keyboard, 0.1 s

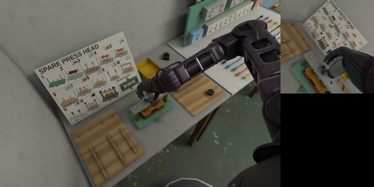R -12 593 396, 0 100 0, -77 0 64, 21, tips 13 23 105, 20 56 105, 5 56 105, -8 33 56, -18 33 50. Base. Camera 741, -5 81 58, 100 6 0

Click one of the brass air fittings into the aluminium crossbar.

> f4 x1
